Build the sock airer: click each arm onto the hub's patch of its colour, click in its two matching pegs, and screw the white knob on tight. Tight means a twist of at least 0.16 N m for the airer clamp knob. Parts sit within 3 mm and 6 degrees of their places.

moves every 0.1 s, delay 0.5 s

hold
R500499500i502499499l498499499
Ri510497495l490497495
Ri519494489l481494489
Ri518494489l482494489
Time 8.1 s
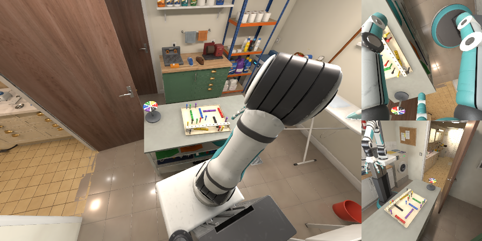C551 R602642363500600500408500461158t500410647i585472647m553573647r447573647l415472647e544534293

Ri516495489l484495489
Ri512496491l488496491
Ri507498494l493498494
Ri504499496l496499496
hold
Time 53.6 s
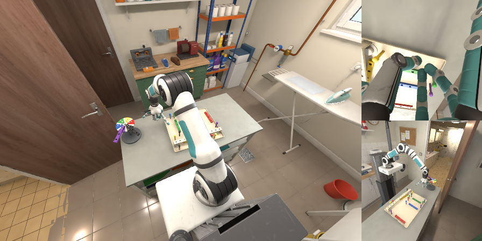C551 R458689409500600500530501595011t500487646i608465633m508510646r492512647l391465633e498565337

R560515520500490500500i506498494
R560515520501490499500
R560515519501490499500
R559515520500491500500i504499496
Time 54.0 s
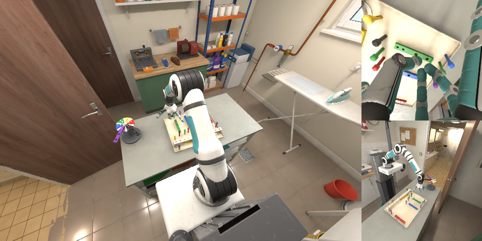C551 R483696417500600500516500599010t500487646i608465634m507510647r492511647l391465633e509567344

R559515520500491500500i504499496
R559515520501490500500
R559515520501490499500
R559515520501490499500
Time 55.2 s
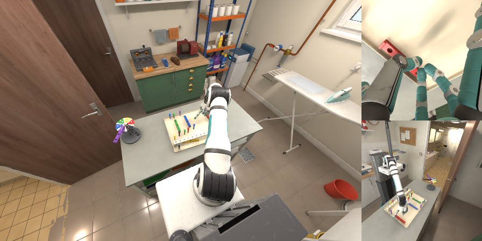C551 R560717444499600499472501596009t500488646i612464630m507510647r493510647l391465633e546598360

Ri502499498
hold
hold
R498499499
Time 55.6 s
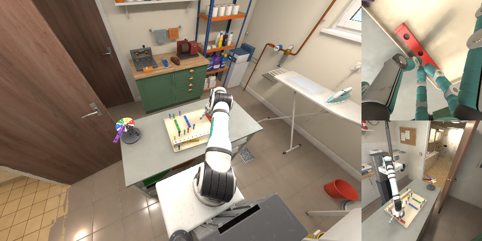C551 R570720447500600500466500594009t500488646i611464631m507510647r493510647l391465633e551606361

R497499499
hold
hold
R500506499
R500513499
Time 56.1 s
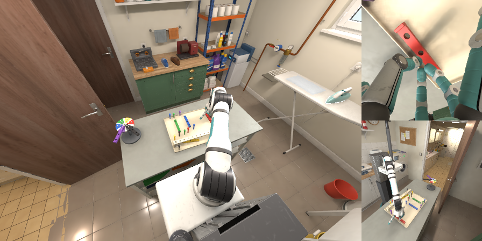C551 R570720447500600500466500594009t500488646i613463629m507510647r493510647l391465633e551606361

R500515498
R500511499
R499509498
R499506498
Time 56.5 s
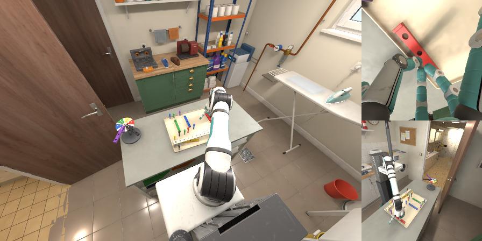C551 R570720447501600500466500594009t500488646i613463629m507510647r493510647l391465633e550606361

R499503499
R499501498
R496501497
R492501495r501501501
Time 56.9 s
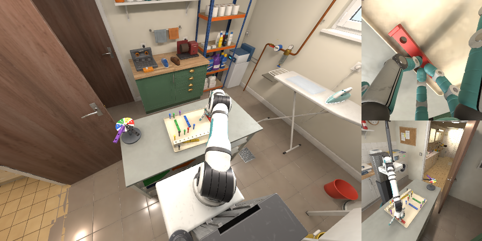C551 R570726447500600500466500594009t500488646i613463629m507510647r493510647l391465633e550611362

R487501494m500501501
R485501493
R486501493
R490501494r501502501
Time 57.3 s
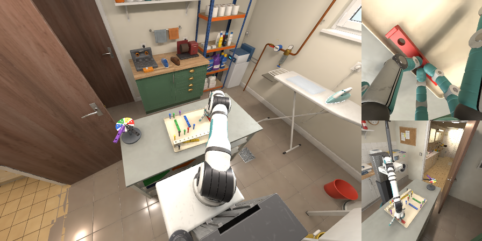C551 R570727448500600500466500594008t500488646i613463629m507509646r492509646l391465633e550612362

R494501496
Rr502503501
Rm500502501
hold
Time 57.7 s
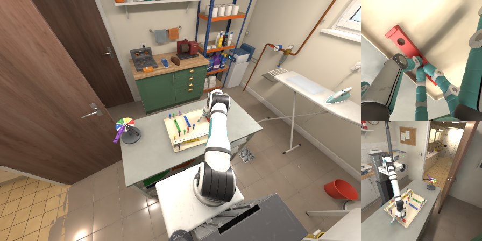C551 R565727446501600500466500594007t500488646i613463629m507509646r492509646l391465633e548609362

hold
R499499498
R499495498t500498500m501503500r501505500
R499489499500502501500t500495500m503505500r498507500
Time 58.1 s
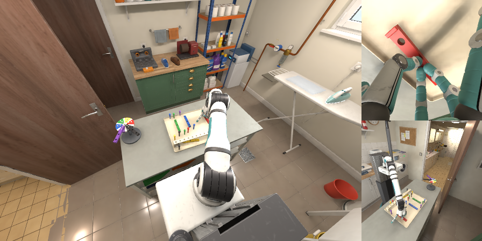C551 R563727445501600500466500594007t500488646i613463629m507509647r492509647l391465633e547607362

R499483501500507501500t500492500m505506499r495506499
R499485503500516500500t500490500m506508500r493507500
R498490505500524500500t500491500m505507500r494506500
R498494506500530500500
R498495507500533500500r498502500
R497496507500533500500
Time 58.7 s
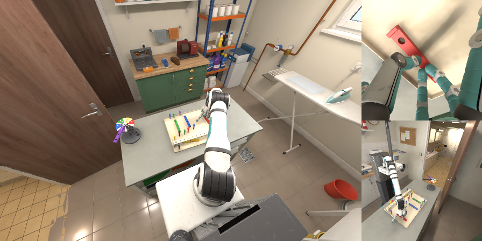C551 R563725445500600500469500595015t500485646i613463629m509512647r492514647l391465633e547605362

R497496507500533500500
R497496507500534500500
R498496507500534500500
R498496507500533500500
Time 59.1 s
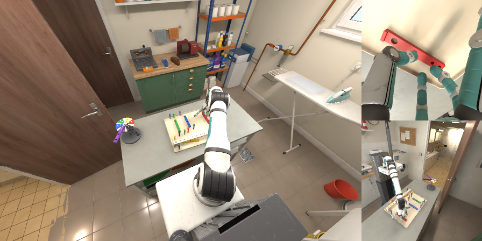C551 R562721448500600500507500600033t500475646i613463629m514520646r486520646l391465633e547605362

R498497507500533500500
R498498507501531500500
R498501505501528500500
R498505503500520500500
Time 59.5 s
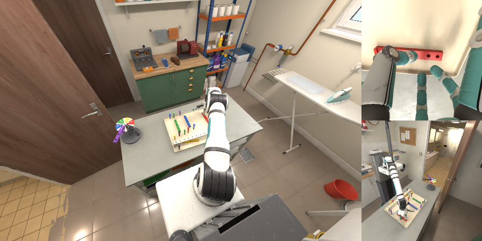C551 R561719452500600500555500584034t500475646i613463629m514520647r486520646l391465633e546608362

R499508502500512500500
R500506500500506500500
hold
hold
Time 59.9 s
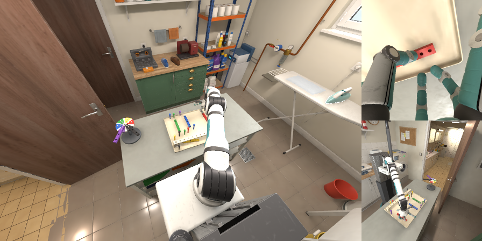C551 R560719455500600500587500549034t500475646i613463629m514520647r486520646l391465633e546613363

hold
hold
R499508499
R498516499t500501500m499499500r501499500
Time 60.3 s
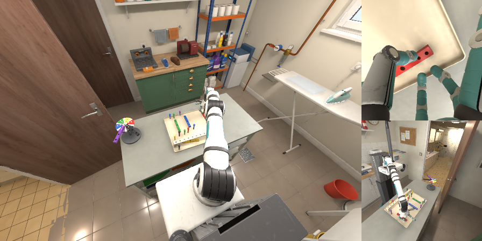C551 R560722456500600499594501533034t500475646i613463629m514520647r486520646l391465633e545619363

R499519498t500505500m497496500r503496500
R500514499t500508500m495493500r505493500
R500507498t500510500m494492500r506492500
R499501498t500508496i499501501m495493496r505493496l497499497
Rt500519488i496501503m490485489r511485489l500500499
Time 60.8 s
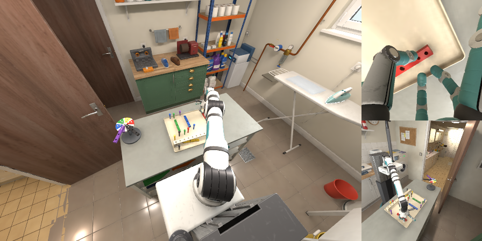C551 R560723456500600500594500534034t500475646i613463629m514520647r486520646l391465633e545621364

Rt500530477i494502506m484477480r516477480l502501502
R500499499t500531476i494502505m484477481r515477481l505501504
R500497499t500531476i494502505m485477481r514477481l505501503
R499488498501499499500t500531476i494502505m486476481r514476481l505501503
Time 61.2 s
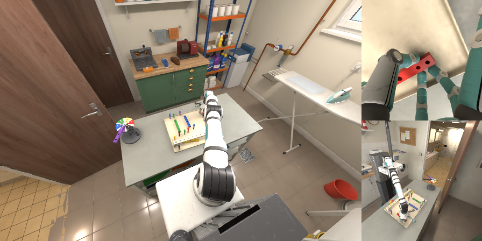C551 R560730456500600500594500534022t500481647i613463629m511515647r489515647l391465633e545628363

R496477496501498499500i494502505l504502503
R483469492500495500500i494502504m487475481l506502504
R470466488499492500500r513475481l506502504
R457466484500488500500
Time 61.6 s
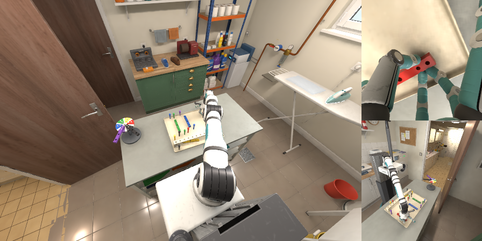C551 R559730456500600500594500534016t500483645i608465634m508514645r492514645l394466636e545628363

R448469480500485500500i496501503l504501502
R442473478499483500500i494502503m487475481
R440475477499483500500i496501503r512475481l503501501
R441476477500483500500i500500499m488475481l503501501
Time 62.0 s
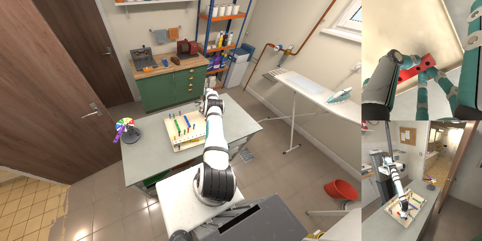C551 R556722455500600500593500537016t500484645i601467639m508514645r492514645l400468640e543615363

R441477477500482501500i499500500l503501501
R441477478499482501500i501500499l503501501
R441477478499483500500i497501501r512474481
R441477477499483500500
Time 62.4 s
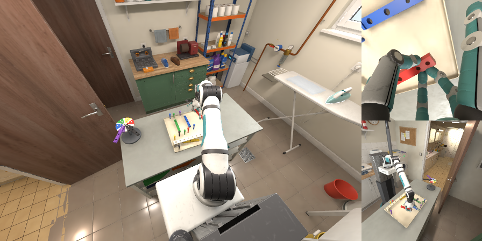C551 R535709448501600500583499556016t500484645i596469642m508514645r492514645l406469643e533593360

R441478477499483500500
R441480478500483501500i497501501m489474481
R440481478500482501500
R440482477499482500500
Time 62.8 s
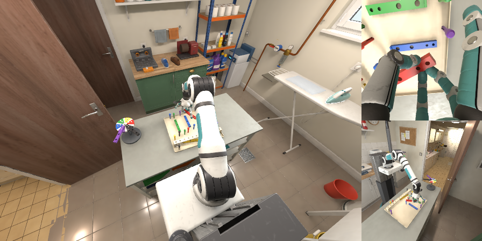C551 R509699438500600501565499576016t500483645i594469643m508514645r492514645l410471644e521579354

R440483477500482500500
R440485477500482501500m489474481r511474481
R440486477499482501500
R440487478500482501500
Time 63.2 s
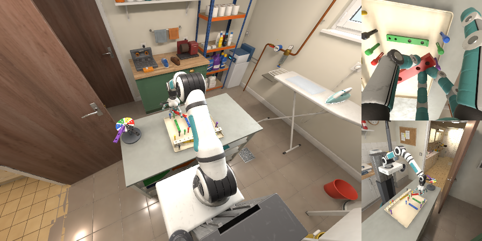C551 R483690429500600501543499590016t500483645i591470644m508514645r492514645l411471645e509572347

R439489477500482500500
R439491477500482500500
R439493477500482501500
R442495478500482501500m490474482r510474481
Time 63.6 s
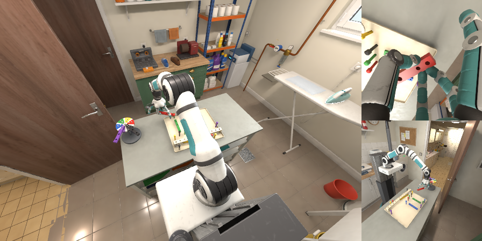C551 R456683419500600501516499599016t500483645i589471645m508513645r492513645l411471645e498569340

R446496479500483500500
R458498483500487500500
R471499488500492501500
R486499494500495501500
